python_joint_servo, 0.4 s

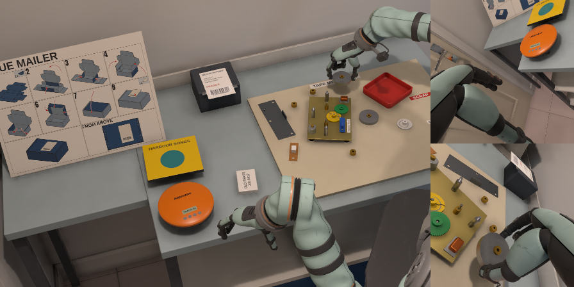R joints -7 67 4 82 102 -56 -18, 385 -565 76, 0 0 -100, 97 22 0, 31, tips 13 9 104, 13 68 105, 5 38 53. L joints 19 -6 -19 131 43 -146 73, 391 102 194, 0 0 -100, -100 0 0, 81, tips 13 10 103, 18 -89 104, 3 -89 105. Torso joints 329. Base. Camera 83 775 1222, 33 -62 -71, -92 -39 -8
right.servo_j([-0.125, 1.167, 0.065, 1.438, 1.779, -0.973, -0.306])
right.gripper.move(0.031)
right.move_thumb(0.013, 0.009, 0.104)
right.move_index(0.013, 0.068, 0.105)
right.move_middle(0.005, 0.038, 0.053)
left.servo_j([0.323, -0.103, -0.328, 2.287, 0.744, -2.549, 1.273])
left.gripper.move(0.081)
left.move_thumb(0.013, 0.010, 0.103)
left.move_index(0.018, -0.089, 0.104)
left.move_middle(0.003, -0.089, 0.105)
torso.move(0.329)
base.move(0.000, 0.000, 0.000)

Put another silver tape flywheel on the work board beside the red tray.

right.servo_j([0.030, 1.067, 0.058, 1.130, 2.004, -1.206, -0.774])
right.gripper.move(0.016)
right.move_thumb(0.014, 0.021, 0.103)
right.move_index(0.014, 0.057, 0.104)
right.move_middle(0.005, 0.038, 0.052)
left.servo_j([0.323, -0.103, -0.327, 2.288, 0.745, -2.550, 1.273])
